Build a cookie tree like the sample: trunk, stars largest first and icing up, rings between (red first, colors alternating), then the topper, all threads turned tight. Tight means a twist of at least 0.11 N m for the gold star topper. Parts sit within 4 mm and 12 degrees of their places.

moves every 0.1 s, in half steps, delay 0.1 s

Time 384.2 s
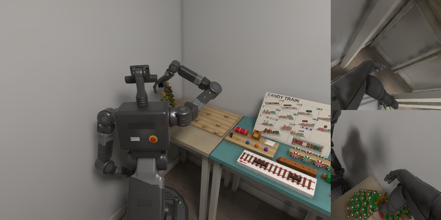C529 R486636559500600500406500535069t512505624i523589626m506589626r490540566l478539560e574626537 L466793516595522476485467407096t515512623i521394624m504394625r487393622l472396602e392715464

R457500482500484500500e472490521
R455498498500484500500t504501501
R461498517498486501500t503502501
R471500528500486500500t502504501
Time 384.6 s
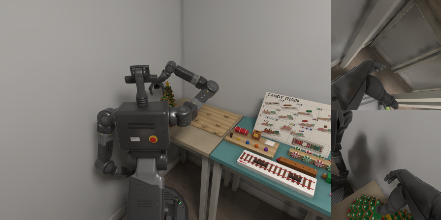C529 R479636556500600500403500525074t515500624i523589626m506589626r490540566l478539560e570625540 L466793516595522476485467407096t515512623i521394624m504394625r487393622l472396602e392715464

R489500535500484500500
R505500537500484500500t499505500
R522500530500484500500
R534500518500484500500t497502500
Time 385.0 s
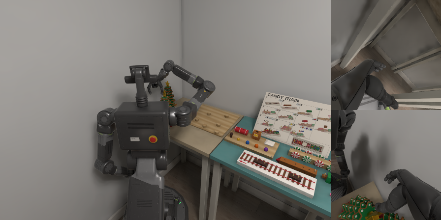C529 R477636563500600500401500515069t518505625i523589626m506589626r490540566l478539560e565627544 L466793516595522476485467407096t515512623i521394624m504394625r487393622l472396602e392715464

R541500500500484500500t496500500
R541500484500484500500
R532500469500486500500t498497499
R520498456500486500500t500496499
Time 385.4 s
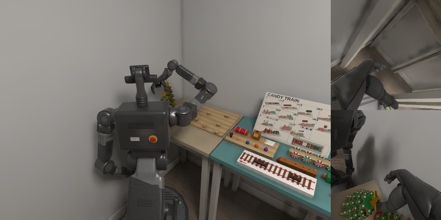C529 R484636562500600500400500504066t514508625i523589626m506589626r490540566l478539560e568629542 L466793516595522476485467407096t515512623i521394624m504394625r487393622l472396602e392715464

R502498454500484500500t501495500
R486498454500484500500t502495500
R470500465499484498500t503497500e485490511
R460498478499486498500t504500500e475486517
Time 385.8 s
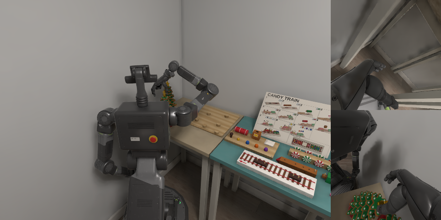C529 R485636553500600500400500494073t512501624i523589626m506589626r490540566l478539560e570631541 L466793516595522476485467407096t515512623i521394624m504394625r487393622l472396602e392715464

R456498495500484500500t504502501e465492524
R461498510498484501500t503504501
R473500527498484501500
R486500534500486500500t499506500
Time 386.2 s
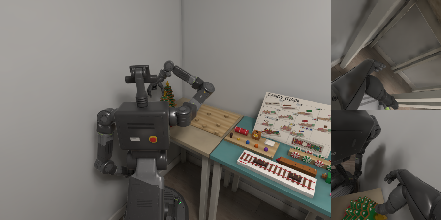C529 R477636553500600500401500483073t518501624i523589626m506589626r490540566l478539560e564629545 L466793516595522476485467407096t515512623i521394624m504394625r487393622l472396602e392715464

R507500536500486500500t497505500
R522500532500484500500
R537500519500484500500t496500500
R542500506500484500500
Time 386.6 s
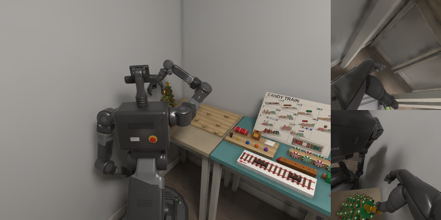C529 R480636559500600500404500472066t516508625i523589626m506589626r490540566l478539560e561631547 L466793516595522476485467407096t515512623i521394624m504394625r487393622l472396602e392715464

R542500486500484500500t497497500
R537500471500484500500t499496500
R526500458500484500500t500496499
R511498456500486500500t502496499
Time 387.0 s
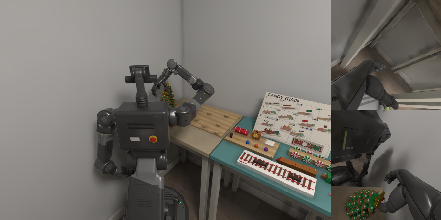C529 R487636555500600500408500462069t511505624i523589626m506589626r490540566l478539560e565633544 L466793516595522476485467407096t515512623i521394624m504394625r487393622l472396602e392715464

R497498462t503497500
R489498474t504499500
R487498484t504501501
R491498493500500500500t504503501
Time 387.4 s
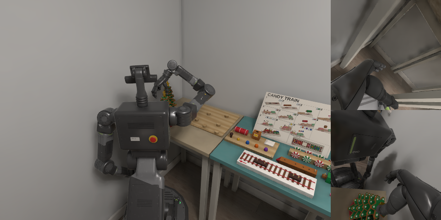C529 R486636549500600500409500458073t514501624i523589626m506589626r490540566l478539560e565633544 L466793516595522476485467407096t515512623i521394624m504394625r487393622l472396602e392715464

R500498504
R511498515t502504500
R524496531t501504500e510498493
R534494542t499502500e510498493
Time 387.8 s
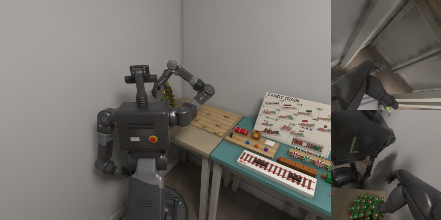C529 R487636551500600500409500458070t517504624i523589626m506589626r490540566l478539560e565633544 L466793516595522476484467407096t515512623i521394624m504394625r487393622l472396602e392715464

R531494541t498500500e508498494
R522496530
R511498515
hold
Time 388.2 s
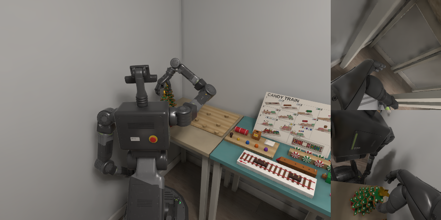C529 R492635558500600500409500458069t515505624i523589626m506589626r490540566l478539560e567633543 L466793516595522476485467407096t515512623i521394624m504394625r487393622l472396602e392715464

hold
hold
R498498501500506500500t500505500i500495500m500494500
R499498503500514500500t500511500i500490500m500489500
R501498502500518500500t500512500i500489500m500488500
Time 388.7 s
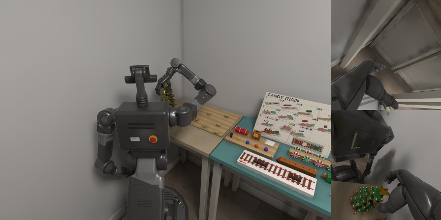C529 R492635558500600500408500460064t515507624i523586626m506586626r490540566l478539560e567633543 L466793516595522476485467407096t515512623i521394624m504394625r487393622l472396602e392715464

R500498500500518500500t500511500i500489500m500488500
R499498498500518500500t500510500i500488500m500487500
R498498501500516500500t500509500i500488500m500487500
R500500500500510500500t500510500i500489500m500494500
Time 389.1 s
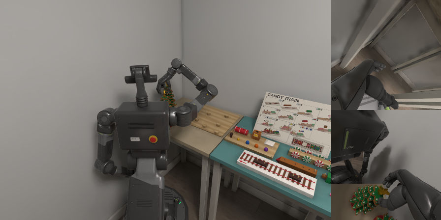C529 R492635558500600500404500472034t515521625i523571626m506570626r490540566l478539560e569632541 L466793516595522476485467407096t515512623i521394624m504394625r487393622l472396602e392715464

Rt500509500i500494500m500494500
R498500501500502500500t500504500i500496500
R498498501t500500499m500499499
Rt500505499i500496499m500497499r500500499l501500499
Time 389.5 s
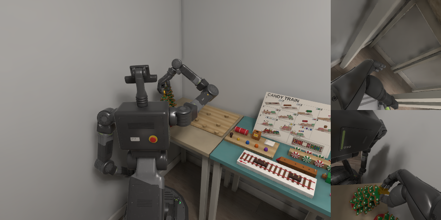C529 R492635558500600500403500475017t515530625i523562626m506562626r490540566l478539560e570632541 L466793516595522476485467407096t515512623i521394624m504394625r487393622l472396602e392715464

Rt500504500i500494500m500495500r499500500l501500500
Rm500496500
Rt500503500i500495500m500495500r500500501
Rt500504500i500499499m500495500
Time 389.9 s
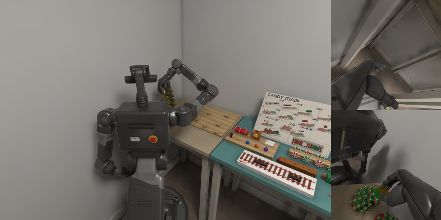C529 R492635558500600500403500475010t516533624i524558626m506558625r490540566l479539560e570632541 L466793516595522476485467407096t515512623i521394624m504394625r487393622l472396602e392715464

Rt499504500m500497500
Rt499504500m500501499
Rt500507498i499495499m500495498r500500499
Rt503521491i498487496m499487494r500500497l500500498
Rt505532483i496481492m499480490l500500497
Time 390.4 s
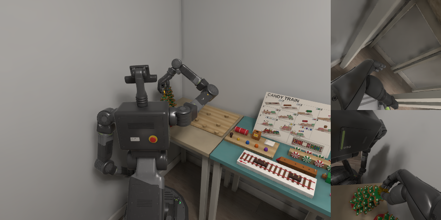C529 R492635558500600500403500475005t515537624i524557625m506557626r490540566l479539560e570632541 L466793516595522476485467407096t515512623i521394624m504394625r487393622l472396602e392715464

Rt505535480i496480490m499479488r500500497
Rt505536480i496480490r500500497l501500497
Ri498479490r500500497
Ri499478490r500500497l501501498
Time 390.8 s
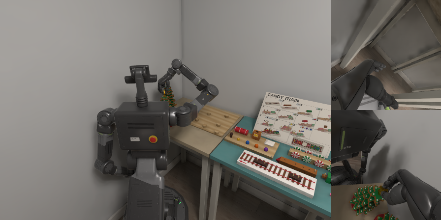C529 R492635558500600500403500475001t516539624i520556625m505554625r490540562l479539556e570632541 L466793516595522476485467407096t515512623i521394624m504394625r487393622l472396602e392715464

Ri496479490r500500497l500500498
hold
R501500502500502500500t503535480r500501498l500500498
R501502502500514500500
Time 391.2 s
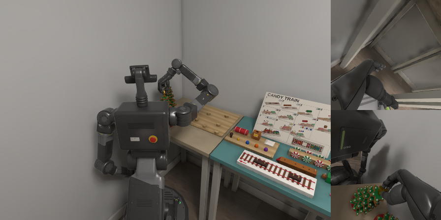C529 R492635558500600500403500475001t516539624i523556625m505554625r490540559l479539554e570632541 L466793516595522476485467407096t515512623i521394624m504394625r487393622l472396602e392715464

R503504501500530500500
R502504499500538500500r499501499l500501499
R501506502499540498500
R501508502499540498500
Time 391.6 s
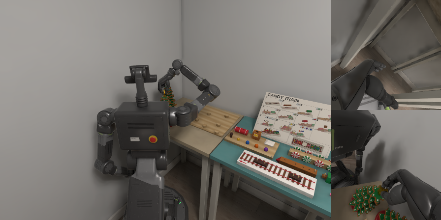C529 R492635558499600500400499494001t516539624i524555625m505555625r490541557l479540552e574632538 L466793516595522476484467407096t515512623i521394624m504394625r487393622l472396602e392715464

R501510502500540500500m499481489r500501499l500501499e525488476
R503510501500540500500
R503510501499540498500t505536480i496482492r500501499
R503510501499542498500
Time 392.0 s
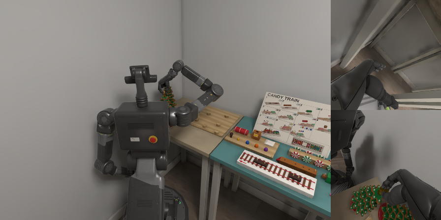C529 R492635558499600501401499517001t514538623i524554625m507556625r490542556l478541551e577629534 L466793516595522476485467407096t515512623i521394624m504394625r487393622l472396602e392716464

R502510504499542498500
R502510504498540501500t507536481m497478488r500501500
R502510504497540499500
R504510505497542499500
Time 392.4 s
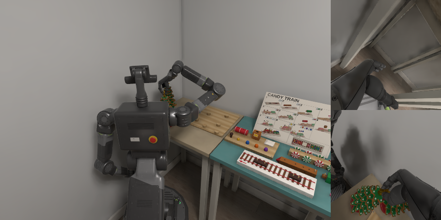C529 R492635557500600501410499543001t512538623i521553625m507557626r490542556l478542551e579627532 L466793515595522476484467407096t515512623i521394624m504394625r487393622l472396602e392716464

R504510505499542498500t510536480i498484492m497477487
R504510505499542498500
R503510503499542498500t511536480i497487493m497476486
R503510503497542499500t511537480i494490495
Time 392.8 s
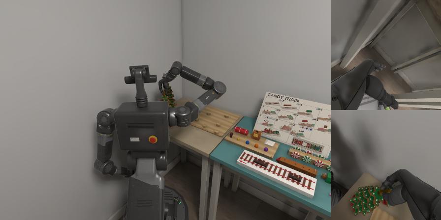C529 R492635558499600501424499565001t511538623i526550624m507558626r490543556l478542551e580623530 L466793516595522476484467407096t515512623i521394624m504394625r487393622l472396602e392716464

R505510502497540499500
R506510504497526499500t513537479i497488494
hold
Rt515536480m498474485
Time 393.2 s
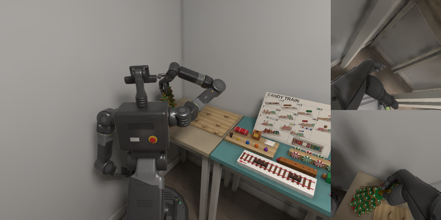C529 R491635557499600501441499581001t510538623i523550624m507559626r490543556l478542551e579619531 L466793516595522476484467407096t515512623i521394624m504394625r487393622l472396602e392716464

hold
hold
Rt508520492i499494497m499486493
R505512502t499500500i500499500m500499500
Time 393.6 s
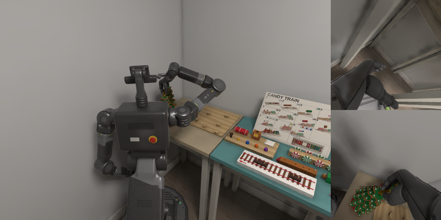C529 R491635558499600501442499581001t510538623i523550624m506559626r490543556l478542551e579619531 L466793516595522476484467407096t515512623i521394624m504394625r487393622l472396602e392716464

Rt500499500i500501500m500501500
R505508502t500498500i500502500m500501500
R505492502t501498500i500502500m500501500
R504472500t501497500i500502500m500501500e496478495
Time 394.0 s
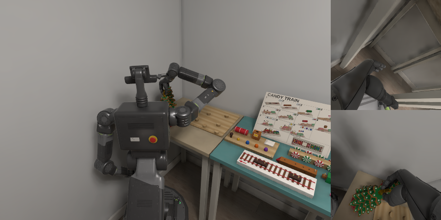C529 R492636558500600500442500582007t510536623i524554624m507563627r490543556l478542551e578619531 L466793516595522476484467407096t515512623i521394624m504394625r487393622l472396602e392716464

R501446497t502492500i501509500m499505498r500498503l500500502
R502426490t503488501i501516500m499510497r500497504l500499503
R508426468497494503500t504484501i499523500m499515498r500498506l501497504
R517440445496486506500t503482501i499520501m500516500r500500504l501498505
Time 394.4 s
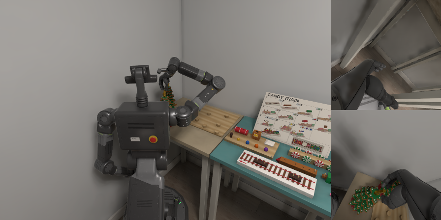C529 R493626557500600500442500582027t512527624i525566625m506570625r490540559l478541553e577614530 L466793516595522476484467407096t515512623i521394624m504394625r487393622l472396602e392716464

R529460420492480508500t502485500i499514500m500511500r500500503l500500503
R536478406491476508500i500507500r500500502l500500503
R538490401489474509500i500503500m500502500r500500502
R534494407491476508500r500500502
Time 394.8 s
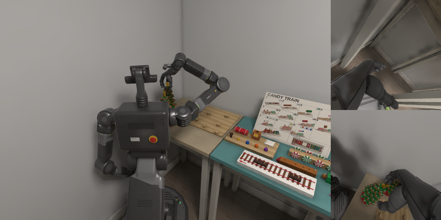C529 R498618540494600495432500573059t515510624i524584625m506584625r490540564l478539558e582613524 L466793516595522476485467407096t515512623i521394624m504394625r487393622l472396602e392716464

R524496431492482506500r500500502l501500501
R513498455493488505500
R504500479494492502500e514504481
Re506502493
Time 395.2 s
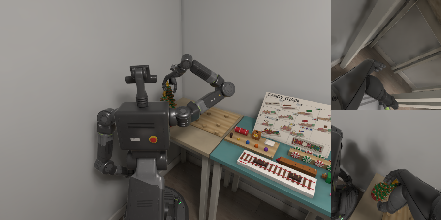C529 R503618527491599490424499565060t515509624i524584625m506584625r490540566l479539559e589617516 L466793516595522476485467407096t515512623i521394624m504394625r487393622l472396602e392716464

hold
hold
hold
hold
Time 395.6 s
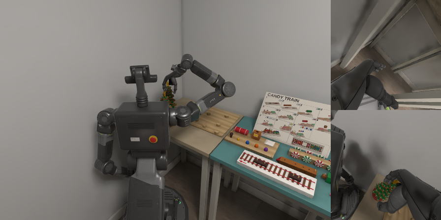C529 R503618527491599489423500564060t515509624i524584625m506584625r490540566l479539559e589617516 L466793516595522476485467407096t515512623i521394624m504394625r487393622l472396602e392715464

hold
hold
hold
hold
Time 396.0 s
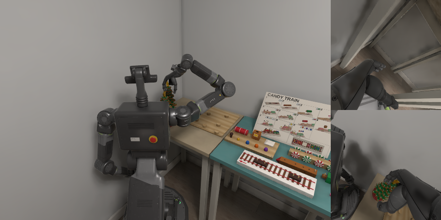C529 R503618527491599489423500564060t515509624i524584625m506584625r490540566l479539559e589617516 L466793516595522476485467407096t515512623i521394624m504394625r487393622l472396602e392715464

hold
hold
hold
hold
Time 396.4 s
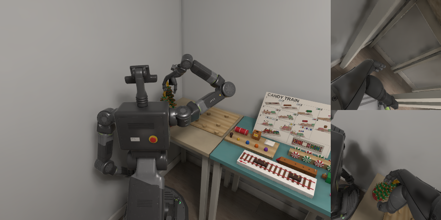C529 R503618527491599489423500564060t515509624i524584625m506584625r490540566l479539559e589617516 L466793516595522476485467407096t515512623i521394624m504394625r487393622l472396602e392715464

done
